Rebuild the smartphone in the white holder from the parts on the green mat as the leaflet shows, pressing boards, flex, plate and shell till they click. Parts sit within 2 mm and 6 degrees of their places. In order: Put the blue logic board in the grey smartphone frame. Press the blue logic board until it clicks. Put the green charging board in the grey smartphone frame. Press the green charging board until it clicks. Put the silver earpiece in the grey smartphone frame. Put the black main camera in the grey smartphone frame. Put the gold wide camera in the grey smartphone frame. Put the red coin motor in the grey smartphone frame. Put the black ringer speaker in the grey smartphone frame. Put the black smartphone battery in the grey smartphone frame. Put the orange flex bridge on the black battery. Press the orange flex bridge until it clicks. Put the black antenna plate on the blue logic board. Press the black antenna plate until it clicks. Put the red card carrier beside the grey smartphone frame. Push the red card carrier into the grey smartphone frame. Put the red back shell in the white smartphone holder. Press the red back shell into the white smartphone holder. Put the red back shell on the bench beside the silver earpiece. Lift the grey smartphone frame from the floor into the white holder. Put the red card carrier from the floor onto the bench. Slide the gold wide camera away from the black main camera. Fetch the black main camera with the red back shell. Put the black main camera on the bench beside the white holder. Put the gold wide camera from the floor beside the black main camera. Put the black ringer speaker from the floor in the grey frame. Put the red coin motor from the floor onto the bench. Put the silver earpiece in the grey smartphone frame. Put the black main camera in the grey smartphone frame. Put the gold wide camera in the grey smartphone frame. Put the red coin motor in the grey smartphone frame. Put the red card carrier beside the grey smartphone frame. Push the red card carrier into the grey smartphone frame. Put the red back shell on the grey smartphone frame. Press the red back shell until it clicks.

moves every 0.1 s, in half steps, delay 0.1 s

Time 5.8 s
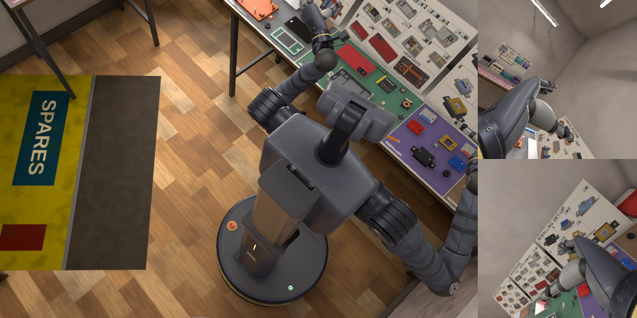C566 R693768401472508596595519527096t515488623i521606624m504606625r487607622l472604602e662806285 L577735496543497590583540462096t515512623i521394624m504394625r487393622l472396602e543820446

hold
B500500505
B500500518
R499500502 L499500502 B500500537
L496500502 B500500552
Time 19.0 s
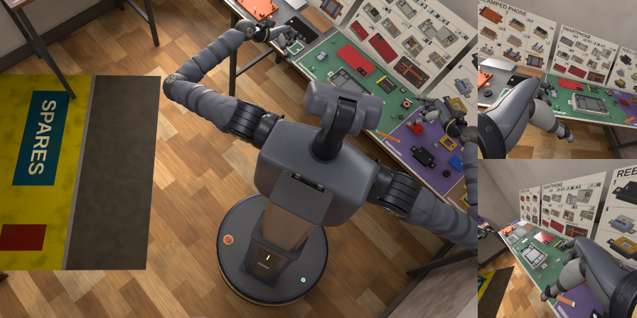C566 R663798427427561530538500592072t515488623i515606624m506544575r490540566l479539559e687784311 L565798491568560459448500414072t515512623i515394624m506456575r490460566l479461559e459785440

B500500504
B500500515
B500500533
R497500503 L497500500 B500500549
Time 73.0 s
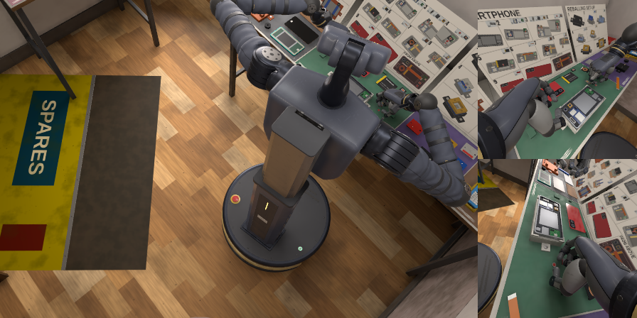C566 R651834449487599496469500595006t518532606i518563608m506543574r490540566l479539560e684801352 L608807496521579442406500465006t518468606i518437608m507457574r490460566l478461560e495765510

L469470518479442487500
L471472515482448484500
L478476510486456485500
L486482507491470489500
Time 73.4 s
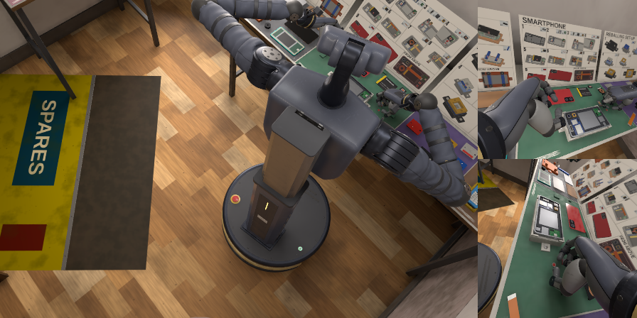C566 R651834449487599496469500595006t518532606i518563608m506543574r490540566l479539560e684801352 L603800500552567447429500430006t518468606i518437608m507457574r490460566l478461560e481760502

R500500500
hold
hold
hold
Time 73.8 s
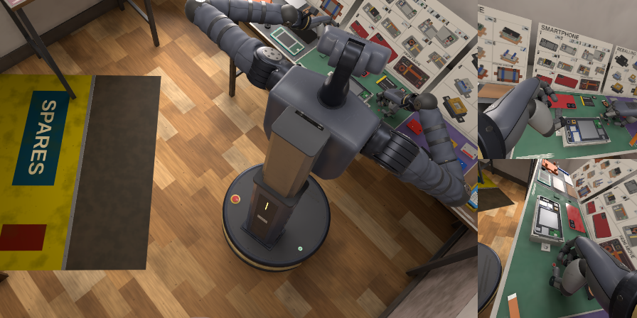C566 R651834449487599496469500595006t518532606i518563608m506543574r490540566l479539560e684801352 L602797501562562452439501421006t518468606i518437608m507457574r490460566l478461560e477758499

R498510506
R496518510
R496522507
R500518503
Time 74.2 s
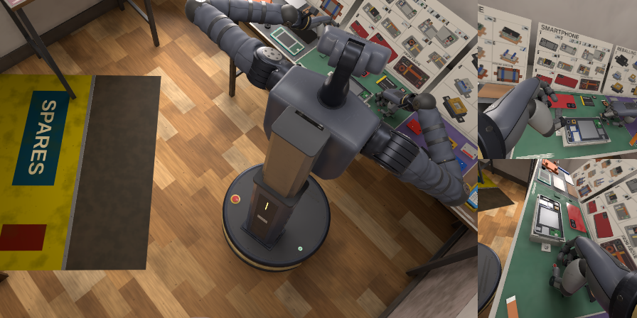C566 R650836450487599496469500595006t518532606i518563608m506543574r490540566l479539560e683802353 L602797501562562452438500421006t518468606i518437608m507457574r490460566l478461560e477758499

R500510500
hold
hold
hold
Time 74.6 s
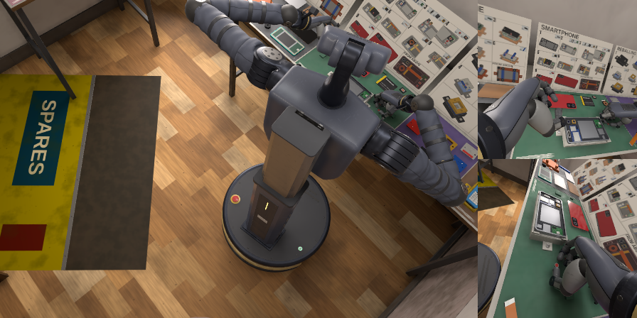C566 R650838450487599496469500595006t518532606i518563608m506543574r490540566l479539560e683803353 L602797501562562452438500421006t518468606i518437608m507457574r490460566l478461560e477758499

Rt500505500i500495500
hold
Ri500495500
Ri501495500
Ri501495500
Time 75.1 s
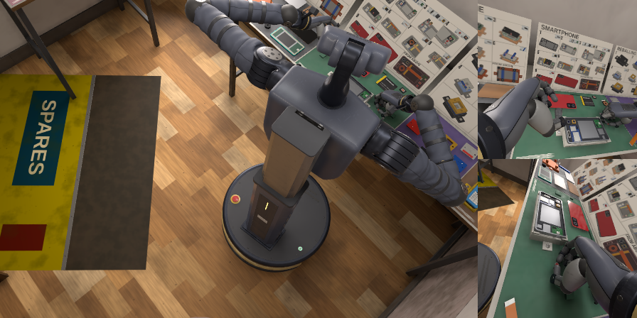C566 R650838450487599496469500595000t518536607i518558608m506543574r490540566l479539560e683803353 L602797501562562452438500421006t518468606i518437608m507457574r490460566l478461560e477758499

Rt500497500i500499500
Rt500500498i500498498m500500499r500500499l500500499
Rm500500497r500500497l501500497
Rt500503499i500496499
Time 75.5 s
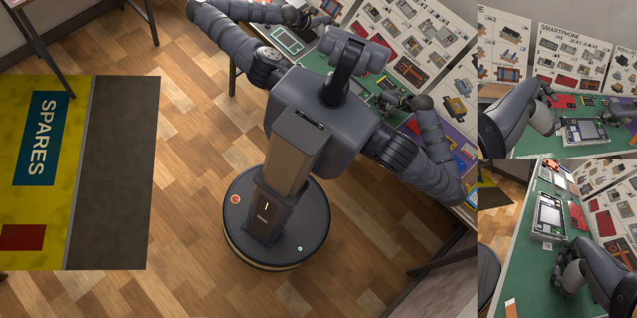C566 R650838450487599496469500595000t517535606i519555607m506543573r490540565l478539559e683803353 L602797501562562452438500421006t518468606i518437608m507457574r490460566l478461560e477758499

Rm500500497r500500497l501500497
Rm500500497r500500497l500500498
Rm500500497l500500498
Rm500500497r499501498l500501498
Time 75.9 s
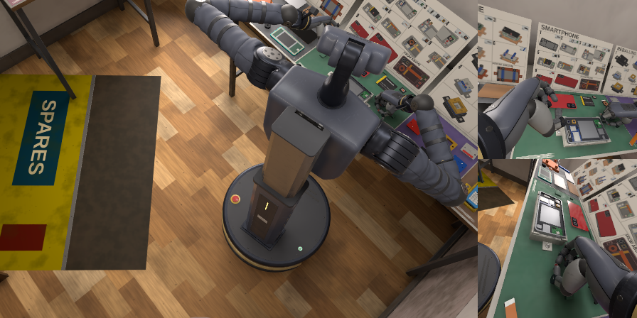C566 R650838450487599496469500595000t517535606i519555608m506544569r491540561l479539556e683803353 L602797501562562452438500421006t518468606i518437608m507457574r490460566l478461560e477758499

R500496500
R500486500
R499470502500498500500
R495454503498496499500
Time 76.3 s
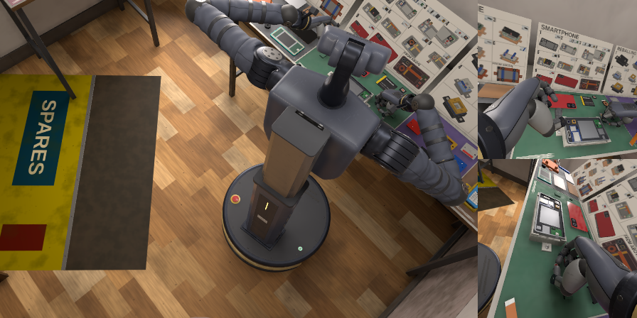C566 R650836450487599496469500595000t517535607i519555608m506544567r490541560l479540554e683802353 L602797501562562452438500421006t518468606i518437608m507457574r490460566l478461560e477758499

R475452507496494499500
R446456516496490499500
R424472523494488498500
R415490527494488498500
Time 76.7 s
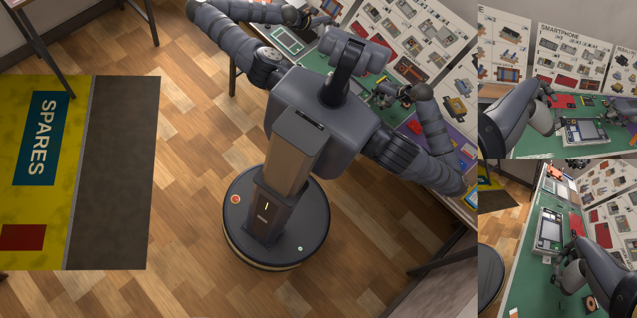C566 R642827453488599493464502593000t517535607i519555608m506543567r490541560l479540554e685802361 L602797501562562452438500421006t518468606i518437608m507457574r490460566l478461560e477758499

R426506523494490498500
R446516516496492499500
R469518508
R487510502500498500500
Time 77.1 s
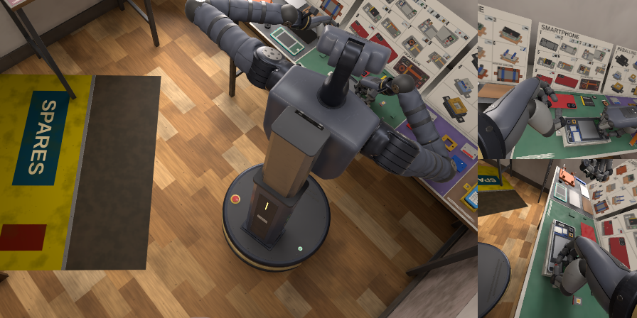C566 R628828457490599488458507590000t517535607i519555608m506543567r490541560l479540554e681806375 L602797501562562452438500421006t518468606i518437608m507457574r490460566l478461560e477758499

hold
hold
R502506501
R502512501
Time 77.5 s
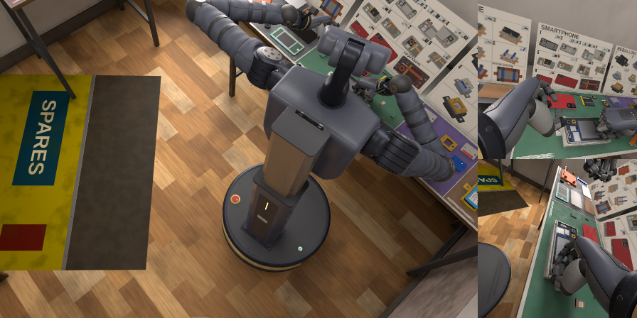C566 R628829457491599488457507590000t517535607i519555608m506543567r490541560l479540554e680807376 L602797501562562452438500421006t518468606i518437608m507457574r490460566l478461560e477758499

R500510500
hold
hold
Ri501498498r500501499
Rt500501500i500499500r500500499
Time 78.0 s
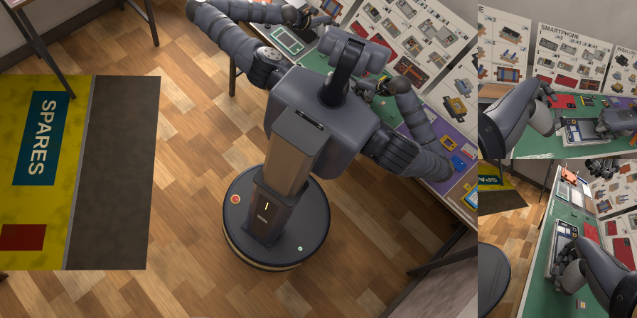C566 R628831457490599488457507590000t517535607i519555608m506543567r490541560l479540554e679807375 L602797501562562452438500421006t518468606i518437608m507457574r490460566l478461560e477758499

Rt500499500i500501500r500499500
Rt500497500i499502500r500500501
Rt500496501i500503500
Rt500497500
